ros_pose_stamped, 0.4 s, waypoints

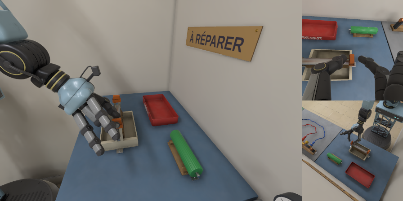R 695 -97 136, 71 -4 -71, -2 -100 4, 32, tips 0 -29 176, 30 125 157, 0 27 178, -30 125 157. Camera 736 -490 405, 18 87 -46, 98 -20 2
pose: {position: {x: 0.6951, y: -0.0967, z: 0.1364}, orientation: {x: 0.924, y: -0.001, z: 0.381, w: 0.020}}
gripper: {position: 0.0322}
thumb: {thumb_x: 0.0000, thumb_y: -0.0289, thumb_z: 0.1759}
index: {index_x: 0.0303, index_y: 0.1247, index_z: 0.1570}
middle: {middle_x: 0.0000, middle_y: 0.0266, middle_z: 0.1778}
ring: {ring_x: -0.0303, ring_y: 0.1246, ring_z: 0.1571}

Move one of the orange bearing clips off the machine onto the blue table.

pose: {position: {x: 0.6953, y: -0.0952, z: 0.1328}, orientation: {x: 0.924, y: -0.001, z: 0.381, w: 0.021}}
gripper: {position: 0.0217}
thumb: {thumb_x: 0.0000, thumb_y: -0.0225, thumb_z: 0.1759}
index: {index_x: 0.0303, index_y: 0.1248, index_z: 0.1573}
middle: {middle_x: 0.0000, middle_y: 0.0216, middle_z: 0.1778}
ring: {ring_x: -0.0303, ring_y: 0.1238, ring_z: 0.1569}
